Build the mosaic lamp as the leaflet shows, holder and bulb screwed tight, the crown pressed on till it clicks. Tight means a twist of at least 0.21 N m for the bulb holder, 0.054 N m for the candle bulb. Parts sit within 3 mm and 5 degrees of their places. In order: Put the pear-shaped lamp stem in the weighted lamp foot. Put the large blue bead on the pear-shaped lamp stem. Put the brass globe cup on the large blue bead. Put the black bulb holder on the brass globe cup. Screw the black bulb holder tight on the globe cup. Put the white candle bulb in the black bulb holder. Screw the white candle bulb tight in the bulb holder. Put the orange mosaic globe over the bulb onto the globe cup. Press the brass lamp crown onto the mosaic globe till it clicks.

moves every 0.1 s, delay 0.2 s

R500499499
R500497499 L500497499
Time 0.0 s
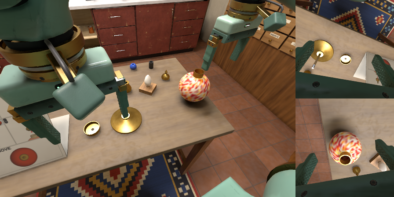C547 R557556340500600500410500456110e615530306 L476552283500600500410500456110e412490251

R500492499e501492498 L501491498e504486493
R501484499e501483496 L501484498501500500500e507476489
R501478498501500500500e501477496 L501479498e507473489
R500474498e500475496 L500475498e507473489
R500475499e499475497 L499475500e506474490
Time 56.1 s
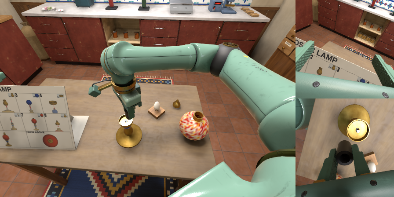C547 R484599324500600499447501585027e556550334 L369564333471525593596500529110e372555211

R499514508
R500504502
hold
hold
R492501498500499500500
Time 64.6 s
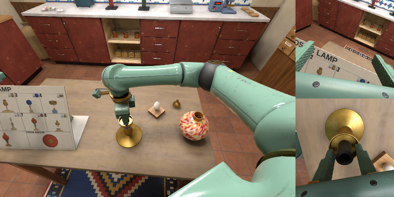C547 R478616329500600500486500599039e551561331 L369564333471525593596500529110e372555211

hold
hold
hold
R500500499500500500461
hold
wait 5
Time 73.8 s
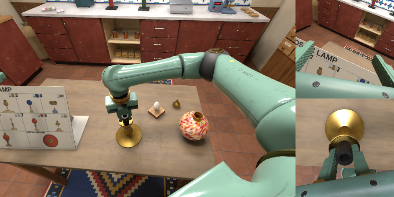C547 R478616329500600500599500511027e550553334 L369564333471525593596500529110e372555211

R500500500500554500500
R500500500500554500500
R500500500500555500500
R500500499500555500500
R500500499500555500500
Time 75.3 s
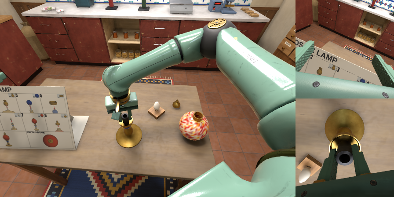C547 R478617330500600501401500488027e546535335 L369564333471525593596500529110e372555211

R500500498499542500500
R499500498499520500500
R499500498499505500500
hold
hold
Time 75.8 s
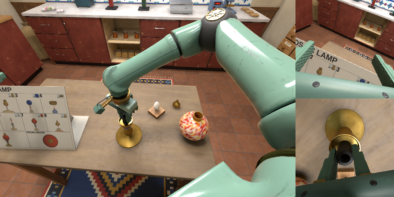C547 R478617330500600501417500556027e543529334 L369564333471525593596500529110e371555211

R500500498499500500514
R500500498499500500512
hold
R500499500
R500499500500487500500
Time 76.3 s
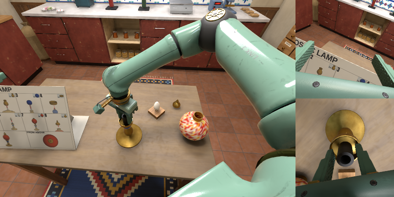C547 R478617329500600500417500556039e543530334 L369564333471525593596500529110e372555211

R500500500500465500500
R500500500500450501500
R501499500500445501500
R501499500500445500500
R500500500500445500500
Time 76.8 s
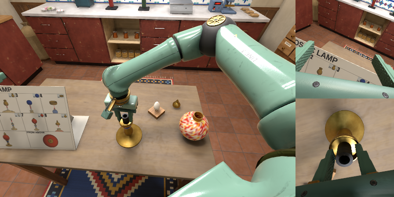C547 R478617329500600500400500494039e546534334 L369564333472525593596500529110e372555211

R500500500500445500500
R500500500501446500500
R500500500500444501500
R500500500500444500500
R501499500500445500500
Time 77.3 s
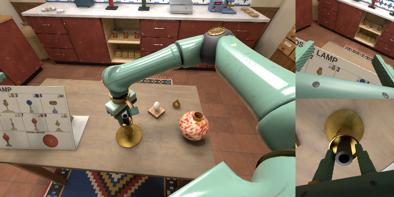C547 R478617329500600500455500411039e548541335 L369564333471525593596500529110e372555211

R501500499500445500500
R500500499500444500500
R500499500500445501500
R500500500500446501500
R501500500501445500500
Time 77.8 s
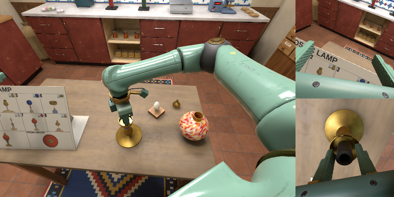C547 R478617329500600499547499412039e549546334 L369564333471525593596500529110e372555211

R501500500501445500500
R500500499500445500500
R500499500500446500500
R500499500500445500500
R501500500500444501500
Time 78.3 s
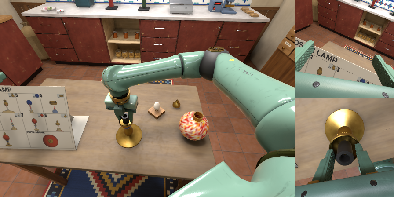C547 R478617329500600500600499495039e550552334 L369564333471525593596500529110e372555211

R500500499500445501500
R500500500500445500500
R500500500500445500500
R501500499500445500500
R501499499500445501500
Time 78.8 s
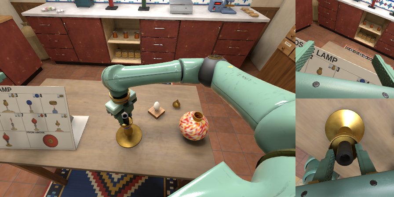C547 R478617329500600500554500584039e551557332 L369564333471525593596500529110e372555211

R500499500500457500500
R500500500501479500500
hold
hold
R501499500
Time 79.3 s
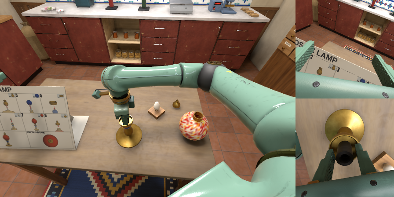C547 R478617329500600500486500599039e551561331 L369564333471525593596500529110e372555211

R501499500500500500461
hold
hold
hold
R500500500500513500500
R500500500500535500500
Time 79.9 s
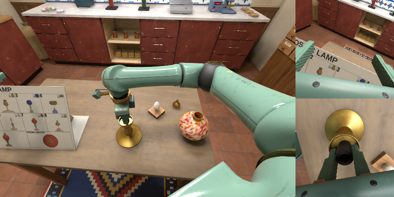C547 R478616329500600500486500599027e551561331 L369564333471525593596500529110e372555211

R500500500500550500500
R500500500500554500500
R500500500500555500500
R500500500500556500500
R500500500500555500500
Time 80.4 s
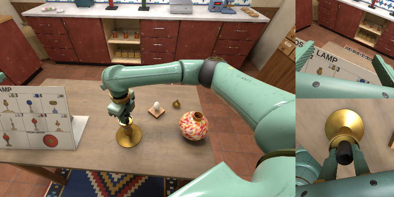C547 R478617329500600500549500587027e551558332 L369564333471525593596500529110e372555211

R500500500500555500500
R500500500500555500500
R500500500500555500500
R500500500500556500500
R500500500500555500500
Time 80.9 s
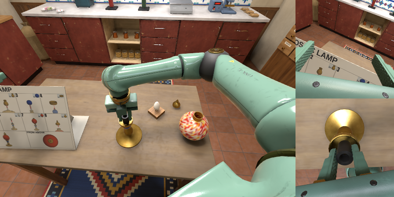C547 R478617329500600500599500490027e550551334 L369564333471525593596500529110e372555211

R500500500500555500500
R500500500500554500500
R500500500500554500500
R500500499500555500500
R500500499500555500500
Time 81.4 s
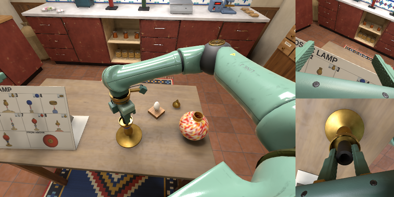C547 R478617329500600500550500414027e549547334 L369564333471525593596500529110e372555211

R500500499500555500500
R500500499500556500500
R500500499500555500500
R500500499500555500500
R500500499500556500500
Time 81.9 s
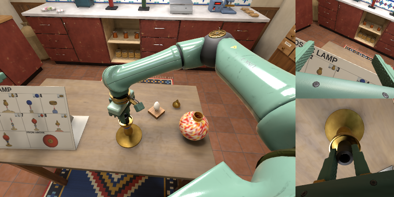C547 R478617330500600500451500413027e548541335 L369564333471525593596500529110e372555211

R500500498500555500500e492483499
R500500498499555500500
R500500498499555500500
R500500498499555500500
R500500498499543500500
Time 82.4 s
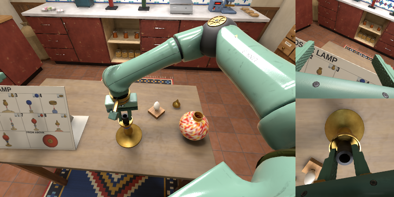C547 R478616330500600501400500499027e545533334 L369564333471525593596500529110e372555211

R499500498499521500500
hold
hold
hold
R499500498499499500514
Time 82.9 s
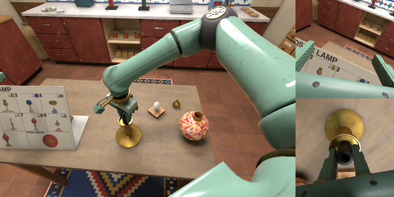C547 R478616330500600501417500556027e543528334 L369564333471525593596500529110e371555211

R499500498499499500512
hold
hold
R501499500500487500500
R501499500500465500500
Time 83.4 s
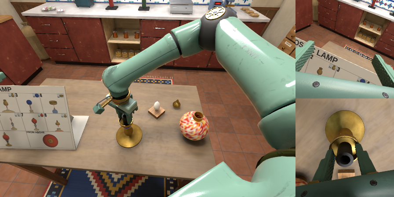C547 R478617329500600500417500556039e543529334 L369564333471525593596500529110e372555211

R500500500500450500500
R500500500500446500500
R501500500500445500500
R501499500500445501500
R500499500500445501500
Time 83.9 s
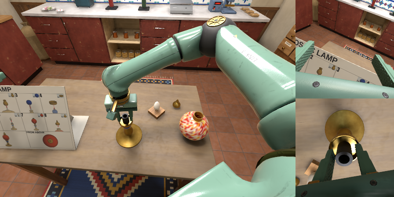C547 R478616329500600500401500483039e545533334 L369564333472525593596500529110e372555211

R500500499500444500500
R500500500501445500500
R501500500501446500500
R501500499500445500500
R500500499500444500500
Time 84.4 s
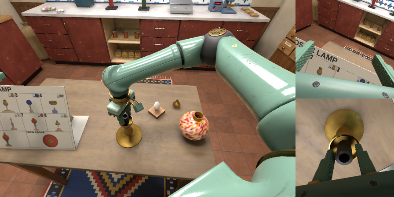C547 R478616329500600500465500406039e548540335 L369564333471525593596500529110e372555211

R500500500500445500500
R500500500500445500500
R501499500500446500500
R501499500500446500500
R500500500500445501500
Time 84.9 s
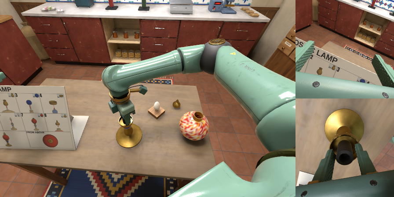C547 R478616329500600499564499423039e549547334 L369564333471525593596500529110e372555211

R500500500500445501500
R501500500501445500500
R500500500501444500500
R500500499500445500500
R500499499500446500500
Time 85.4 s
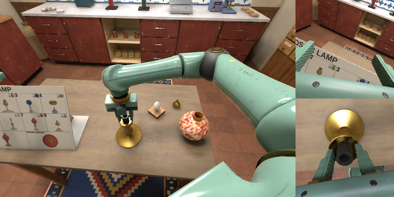C547 R478616329500600500599500517039e550552334 L369564333471525593596500529110e372555211

R500499500500446500500
R501500500500445500500
R501500500500457501500
R500500499500480501500
hold
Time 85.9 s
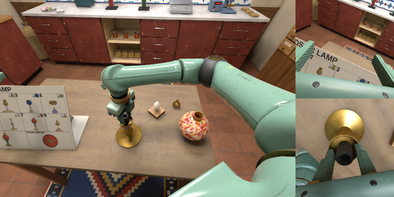C547 R478616329500600500532500595039e551559332 L369564333471525593596500529110e372555211

hold
hold
R501499500500500500461
hold
hold
hold
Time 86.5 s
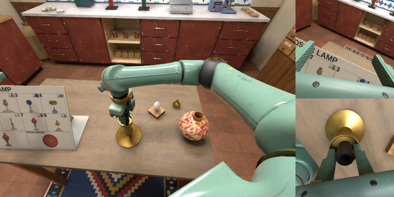C547 R478616329500600500528500596027e551559332 L369564333471525593596500529110e372555211

R500500500500513500500
R500500500500535500500
R500500500500550500500
R500500499500554500500
R500500499500555500500
